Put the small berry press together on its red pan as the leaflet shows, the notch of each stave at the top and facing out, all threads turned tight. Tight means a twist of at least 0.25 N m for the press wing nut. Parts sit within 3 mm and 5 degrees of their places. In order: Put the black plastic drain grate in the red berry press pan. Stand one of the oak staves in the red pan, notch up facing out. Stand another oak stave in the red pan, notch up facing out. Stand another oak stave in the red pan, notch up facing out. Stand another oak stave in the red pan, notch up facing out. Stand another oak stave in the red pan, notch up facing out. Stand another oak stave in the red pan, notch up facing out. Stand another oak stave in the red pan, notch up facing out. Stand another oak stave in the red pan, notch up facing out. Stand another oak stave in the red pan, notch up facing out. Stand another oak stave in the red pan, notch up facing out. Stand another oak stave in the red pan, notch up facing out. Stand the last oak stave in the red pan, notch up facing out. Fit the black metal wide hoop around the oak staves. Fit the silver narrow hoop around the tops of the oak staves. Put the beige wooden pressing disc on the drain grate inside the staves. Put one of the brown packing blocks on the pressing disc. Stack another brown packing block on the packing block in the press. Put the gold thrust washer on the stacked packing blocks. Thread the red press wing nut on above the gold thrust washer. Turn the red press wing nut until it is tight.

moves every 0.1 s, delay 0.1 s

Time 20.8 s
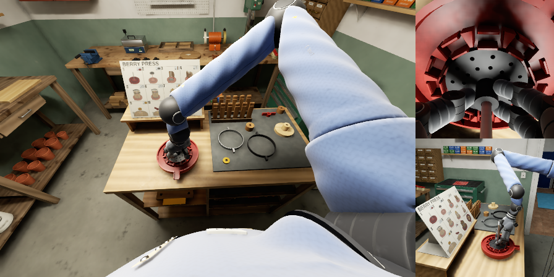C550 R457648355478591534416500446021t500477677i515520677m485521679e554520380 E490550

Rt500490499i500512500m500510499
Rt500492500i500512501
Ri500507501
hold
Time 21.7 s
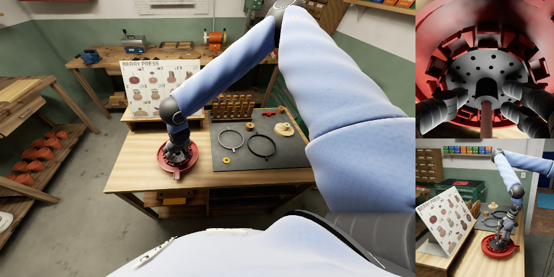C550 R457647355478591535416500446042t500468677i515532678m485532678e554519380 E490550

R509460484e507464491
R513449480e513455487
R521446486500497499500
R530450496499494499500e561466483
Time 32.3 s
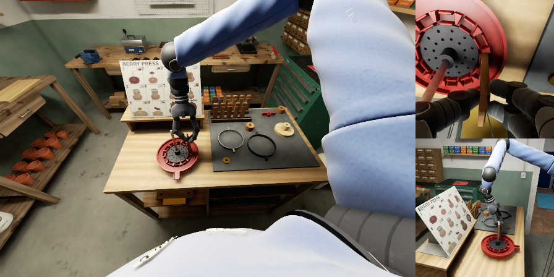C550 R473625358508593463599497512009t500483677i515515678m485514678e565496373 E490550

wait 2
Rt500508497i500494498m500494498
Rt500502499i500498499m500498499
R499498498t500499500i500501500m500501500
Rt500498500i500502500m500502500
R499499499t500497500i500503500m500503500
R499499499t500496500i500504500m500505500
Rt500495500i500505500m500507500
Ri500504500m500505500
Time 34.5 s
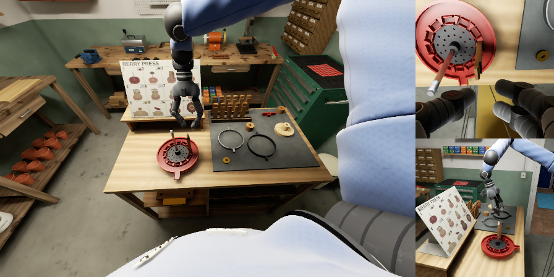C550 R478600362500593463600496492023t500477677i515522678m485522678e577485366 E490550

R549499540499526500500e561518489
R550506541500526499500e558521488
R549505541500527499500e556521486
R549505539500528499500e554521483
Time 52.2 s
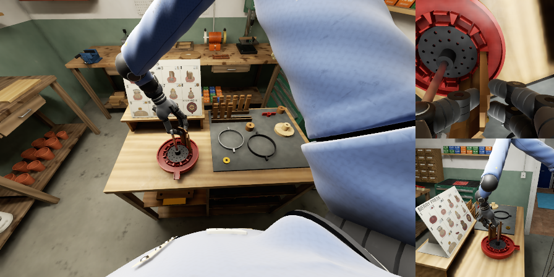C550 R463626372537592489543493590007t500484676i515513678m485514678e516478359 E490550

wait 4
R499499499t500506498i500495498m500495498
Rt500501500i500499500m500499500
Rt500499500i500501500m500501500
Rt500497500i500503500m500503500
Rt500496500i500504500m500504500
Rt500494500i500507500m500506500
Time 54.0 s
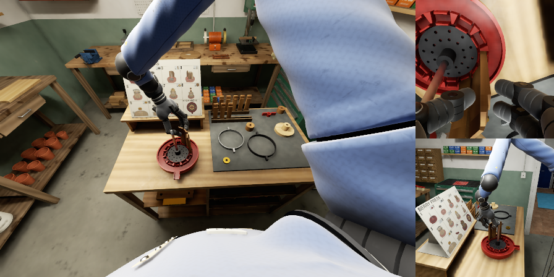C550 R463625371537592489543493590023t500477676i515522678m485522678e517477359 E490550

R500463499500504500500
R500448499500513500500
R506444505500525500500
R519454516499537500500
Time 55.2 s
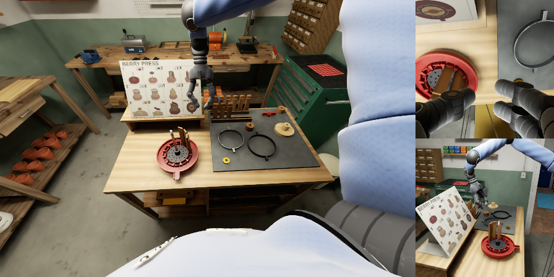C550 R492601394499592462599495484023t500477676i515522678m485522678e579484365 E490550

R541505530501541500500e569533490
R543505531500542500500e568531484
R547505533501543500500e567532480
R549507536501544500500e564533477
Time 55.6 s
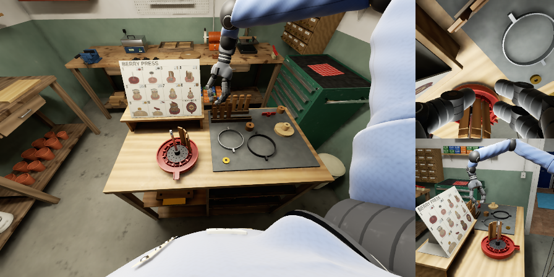C550 R509604408477593470571494430023t500477676i515522678m485522678e609497360 E490550

R549513535501544500500e557534477
R544521532501540500500e546534480
R527537520501526500500e528532490
R510549508502511500500e512530500
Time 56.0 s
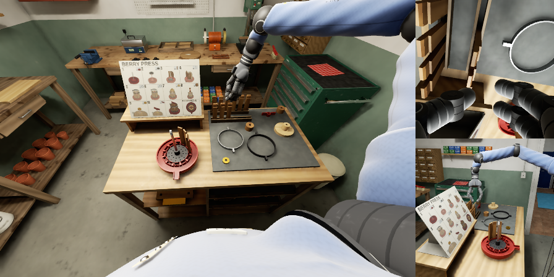C550 R530610424464593489516495401023t500477676i515522678m485522678e633510351 E490550

R499546501502503499500
R498533498
R498515497501500500500
hold
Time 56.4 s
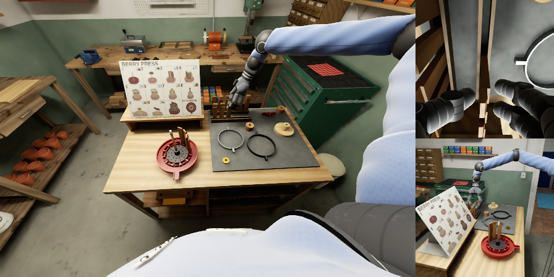C550 R533630426464593494505496400023t500477676i515522678m485522678e636521351 E490550

R499499498
hold
hold
hold
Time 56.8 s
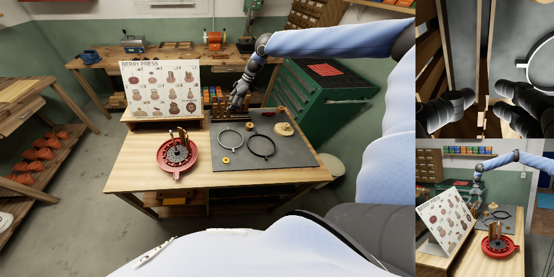C550 R533630426463593494505496400023t500477676i515522678m485522678e636521352 E490550

Rt500505500i500495500m500495500
hold
Rt500505500i500495500m500495500
Rt500505500i500495500m500495500
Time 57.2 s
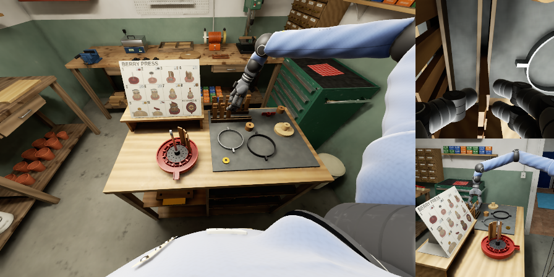C550 R533630426463593494505496400016t500480676i515519678m485519678e636521352 E490550

Rt500505500i500495500m500495500
Rt500505500i500495500m500495500
Rt500502499i500498499m500498499
Rt500506497i500495498m500495498
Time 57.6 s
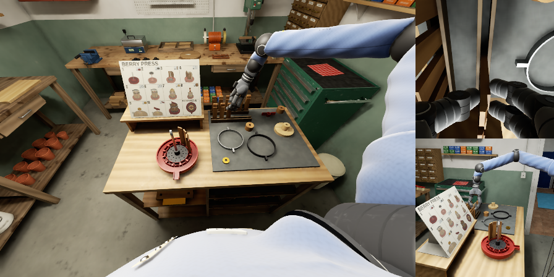C550 R533630426463593494505496400009t500484677i515514678m485515678e636521352 E490550

Rt500511495i500492496m500492496
Rt500512495i500491496m500491496
R499491499i500491496
R499477499
R499461499500496500500i500491497
R499446499500489500500e489471500
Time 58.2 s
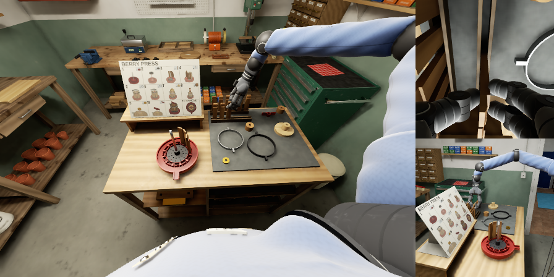C550 R533626426463593494505496400007t500484676i515514678m485514678e636520351 E490550

R498437499500480500500e479460503
R498433500500472499500e467455508
R497436500499467499500e455451511
R494441499499465499500e445447512
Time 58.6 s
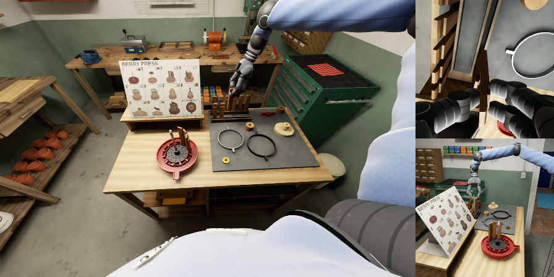C550 R533602426466593486531497405007t500484676i515514678m485514678e629504351 E490550

R491448497499464499500e436447511
R485458493500463499500
R481467490500463499500
R474477486499462499500
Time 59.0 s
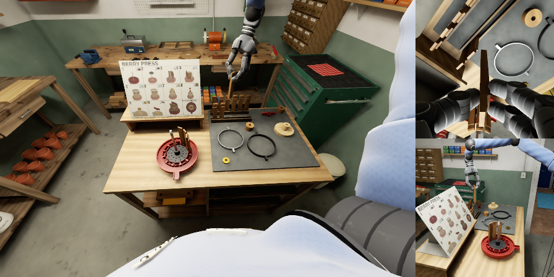C550 R530581425477593471574497433007t500484676i515514678m485514678e607482354 E490550

R465487481499459499500
R456496476500456499500
R449504471500454499500
R445510467500453499500
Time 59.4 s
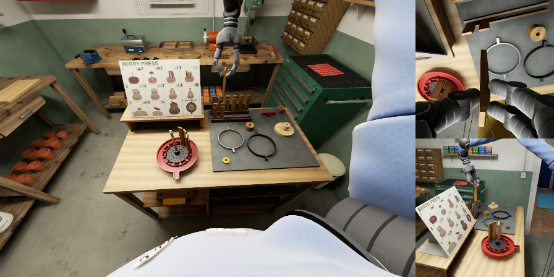C550 R517575418498593463599497486007t500484676i515514678m485514678e576468355 E490550

R443513466500453499500e423482491
R443513466500453499500
R443512465500454500500
R443513465500456501500
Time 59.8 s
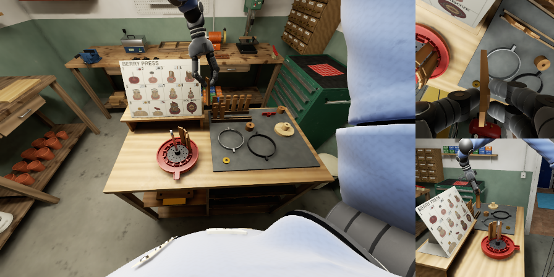C550 R494580405524593471584496554007t500484676i515514678m485514678e545458351 E490550

R444513465500458501500
R445513465500461501500
R444514465500463501500
R449519467500467501500
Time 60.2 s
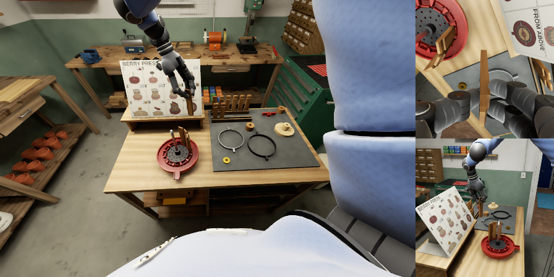C550 R471586391537592490535496593007t500484676i515514678m485514678e522453343 E490550

R460531467500471501500
R475544470500478501500
R489553476500489501500
R498551482
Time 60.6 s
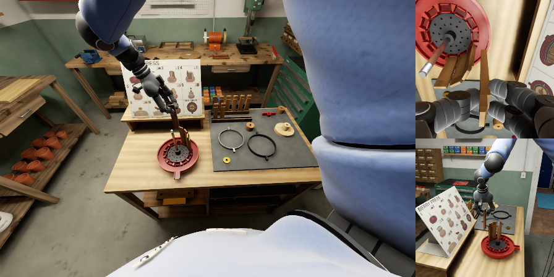C550 R454600378538592506493497600007t500484676i515514678m485514678e507455339 E490550

R502540488
R501525492
R500511495
hold
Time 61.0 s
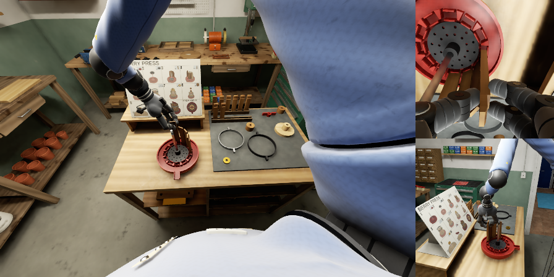C550 R453618373538592507490497599007t500484676i515514678m485514678e503465345 E490550

hold
hold
hold
hold
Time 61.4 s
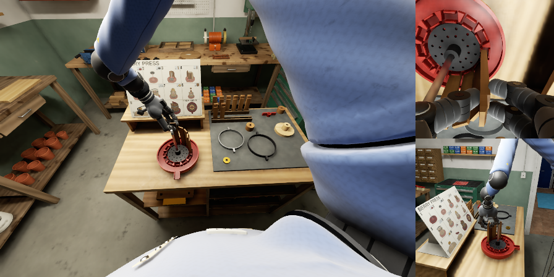C550 R453619373537593507490497599007t500484676i515514678m485514678e504466346 E490550

R500499500
hold
hold
hold
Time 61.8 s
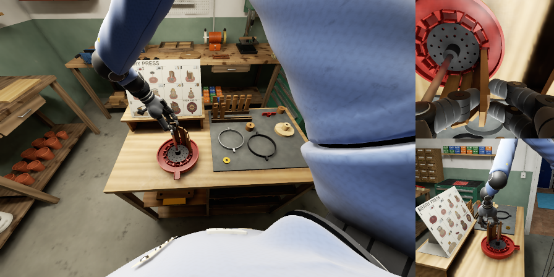C550 R454619373537593507491497599007t500484676i515514678m485514678e504466346 E490550

R500500499
R501501500501500501500
R501503500
R500504499
R499505498
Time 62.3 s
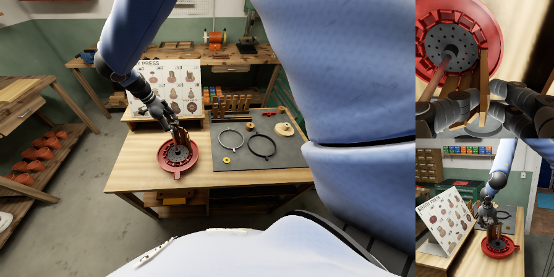C550 R454620373536593507491496599007t500484676i515514678m485514678e505466347 E490550

R499505498
R499505498
R500504498
R500504498
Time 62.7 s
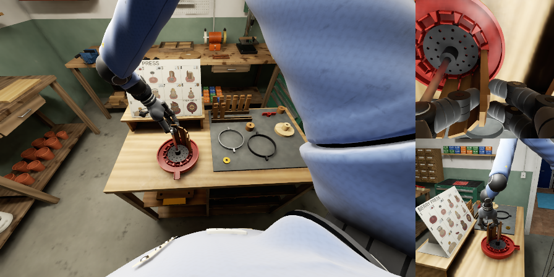C550 R454622373536593507491496599007t500484676i515514678m485514678e504468348 E490550

R500504499
R499505499
R499505499
R499505498
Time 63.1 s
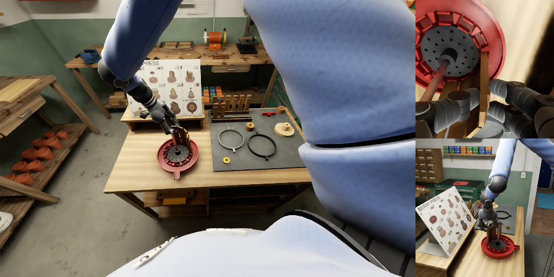C550 R454625373536593507491496599007t500484676i515514678m485514678e503469349 E490550

hold
R500498499
hold
R500499499
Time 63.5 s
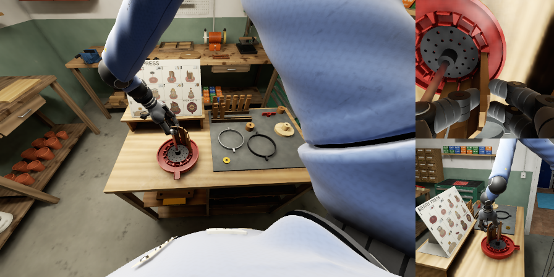C550 R454625373536593508491496599007t500485676i515514678m485514678e503470349 E490550

hold
R499499498
hold
Rt500507497i500494498m500495499
Rt500501500i500499500m500499500
Rt500499500i500501500m500501500
Rt500498500i500503500m500502500
Rt500497500i500504500m500504500
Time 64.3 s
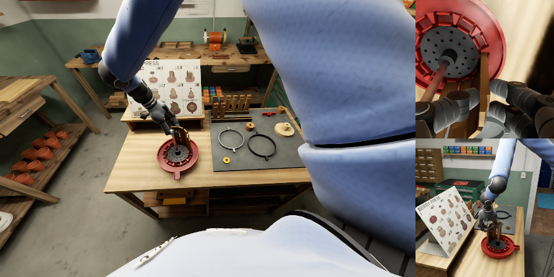C550 R454625373536593508491496599010t500483677i515515678m485516678e503470349 E490550

Rt500494500i500507500m500506500
hold
hold
hold
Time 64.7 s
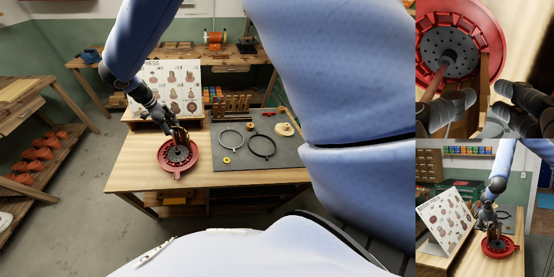C550 R454625373536593507491496599021t500477677i515521678m485521678e503470349 E490550

hold
R500498499
hold
R499493498
R499481498
R501466500500505500500
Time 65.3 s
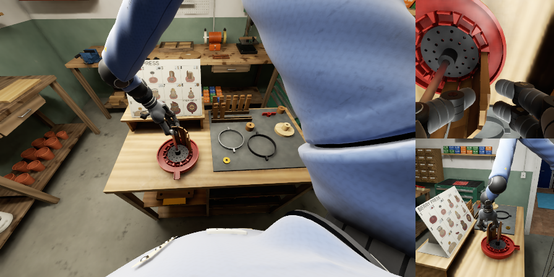C550 R454624373536593507491496599023t500477677i515522678m485522678e504469349 E490550

R505454504500517500500
R513456511500530500500
R526473523500541499500
R537491531499547499500
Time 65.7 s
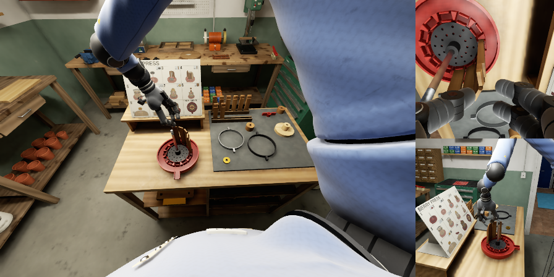C550 R457608375536593500514495599023t500477677i515522678m485522678e513462347 E490550

R541500534499549500500
R541500532499549500500
R539500528499549499500
R538499526500549499500
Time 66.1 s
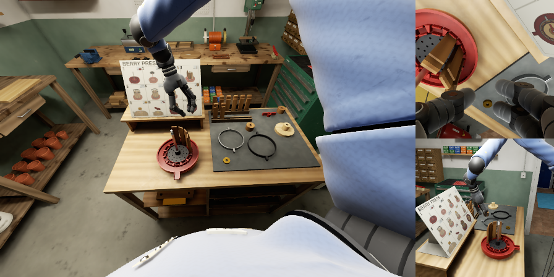C550 R473606388527593475575496566023t500477677i515522678m485522678e537472360 E490550

R535500525500547499500
R535500525500546500500
R534500525500545500500e573531506
R534500524500544500500
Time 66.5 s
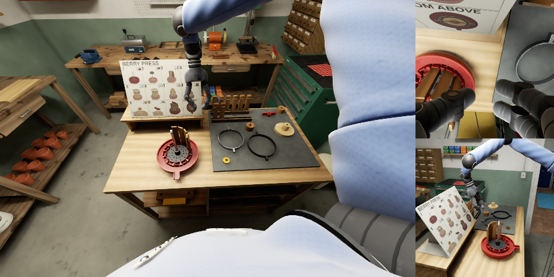C550 R490607400501593463600496493023t500477677i515522678m485522678e576488367 E490550

R533500523500544500500
R534500523500544500500
R537499526500546500500
R540500528500548500500e568531480
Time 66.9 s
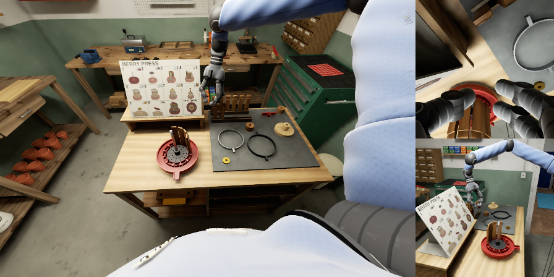C550 R502607410481593468579496439023t500477677i515522678m485522678e600498365 E490550

R540505528501548500500
R538513526501547500500
R526530517501534500500
R511547507501518500500e517532497
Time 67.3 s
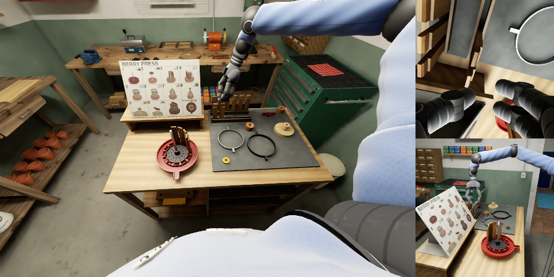C550 R518610423465593488521496402023t500477677i515522678m485522678e626512356 E490550

R500547502e505525503
R498535499500501500500e501519504
R498518498e502513502
R499506497501500500500e500506501
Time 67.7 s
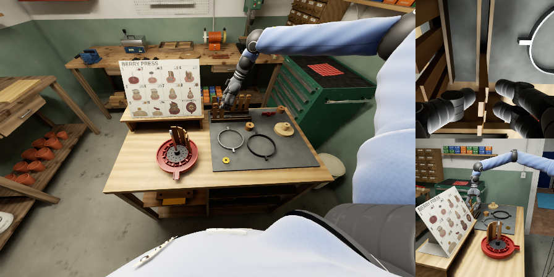C550 R522629425464593494505495400023t500477677i515522678m485522678e630523356 E490550

hold
hold
hold
hold
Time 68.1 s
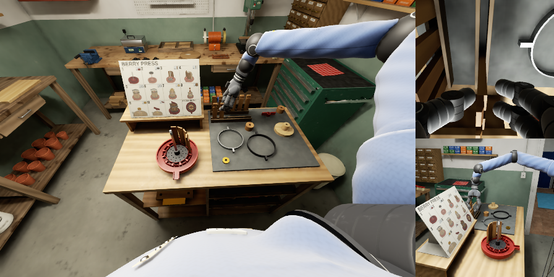C550 R521630425463593495505496400023t500477677i515522678m485522678e630523356 E490550

hold
R498499498
hold
hold
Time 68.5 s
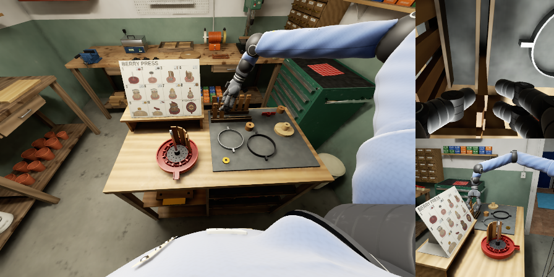C550 R521630425463593495505496400023t500477677i515522678m485522678e630523356 E490550

hold
R500498500t500505500i500494500m500495500
R500498502
Rt500505500i500494500m500495500
Rt500505500i500494500m500495500
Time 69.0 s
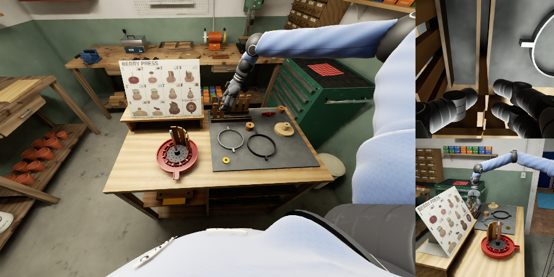C550 R521630426463593495505496400016t500480677i515519679m485519678e630523356 E490550

Rt500505500i500494500m500495500
Rt500502500i500494500m500495500
Rt500503499i500497499m500498499
R499496499t500508497i500495497m500495498
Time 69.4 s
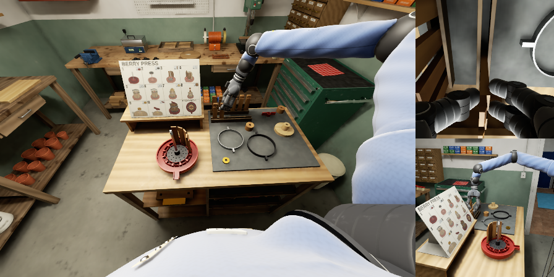C550 R521630426463593495505496400009t500483677i515514679m485515679e630523356 E490550

R499485499t500512494i500492495m500492496
R499471499500501500500t500513494i500491496
R499455498500505500500i500490496m500490496
R499443497500511500500e508479489
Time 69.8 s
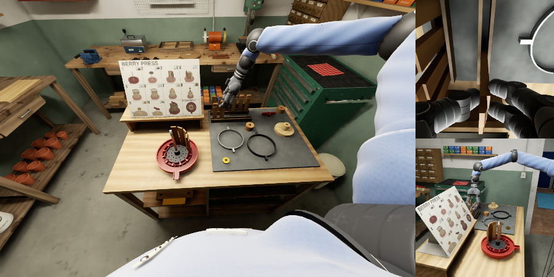C550 R521622426463593495503496400007t500485676i515514678m485514678e632519354 E490550

R499436497500518500500e510476486
R499435497500523500500e510479486
R497435497499528500500e508480487
R493438495499532500500e504483491
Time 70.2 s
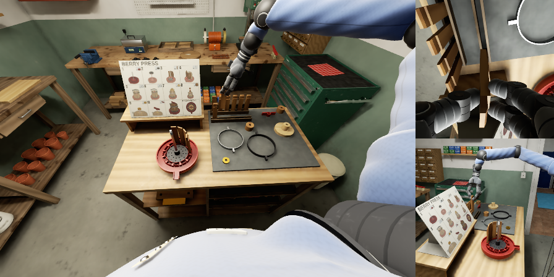C550 R521599426463593505480497402007t500485676i515514678m485514678e635511349 E490550

R484450489499534500500e497487498
R476462484499535500500
R469475480500535499500
R463488476500535499500
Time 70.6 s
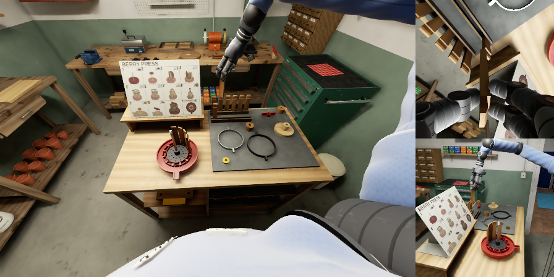C550 R516578422469593521435495424007t500485676i515514678m485514678e634504348 E490550

R458498474500533500500e460482519
R456504473500532500500e452478520
R456507472499530500500e444474519
R455509471499530500500e437476520
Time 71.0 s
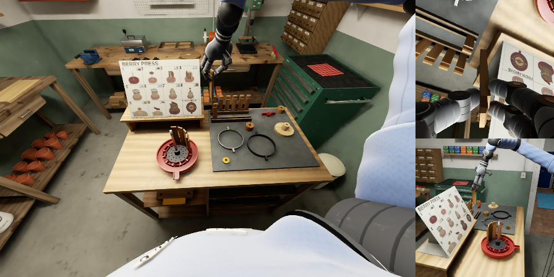C550 R500576413483593534407496464007t500485676i515514678m485514678e617494355 E490550

R454510471500530500500e430480520
R454510471500530500500e425484518
R455510472499529500500e424482512
R457509473499527500500e424476503
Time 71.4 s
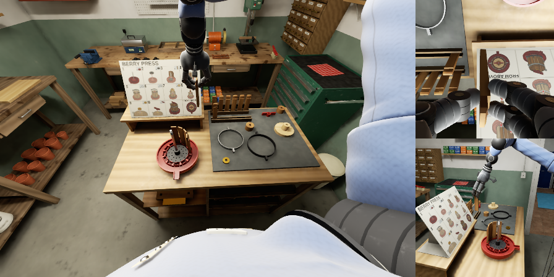C550 R479581400501593537401496513007t500485676i515514678m485514678e579482364 E490550

R457509473500526499500e423475497
R456509472500526499500e422480494
R454510472500526500500e424485491
R452511471500526500500e424490489
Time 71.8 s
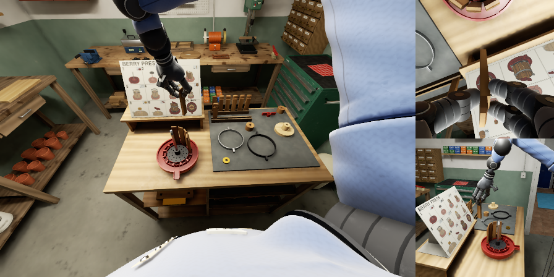C550 R464585390514593535411496546007t500485676i515514678m485514678e554474362 E490550

R452514469500525500500e425494486
R461526469500523500500e432492480
R474541471500520500500e440488474
R491550477500512501500e459496483
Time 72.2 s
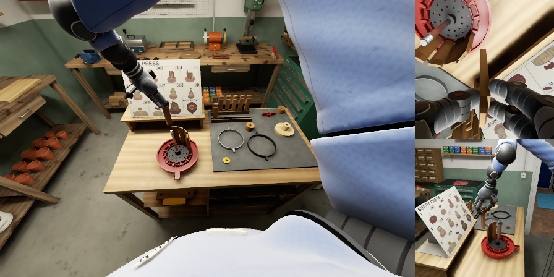C550 R444595376527592527437496578007t500485676i515514678m485514678e515467352 E490550

R504551482e481513503
R509544488499500501500e494522514
R507532494e498521513
R503517496e501513508
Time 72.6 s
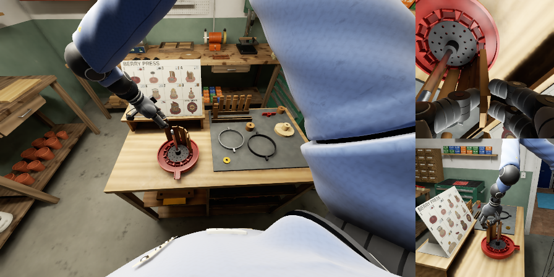C550 R445615370529592525443496582007t500485676i515514678m485514678e508474354 E490550

R500504497e502505504
hold
hold
hold
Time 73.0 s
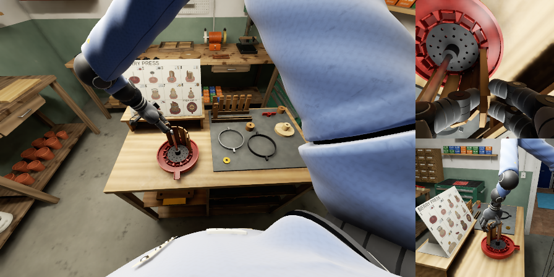C550 R445618369528593524443496582007t500485676i515514678m485514678e509474354 E490550

hold
hold
R500499499
hold
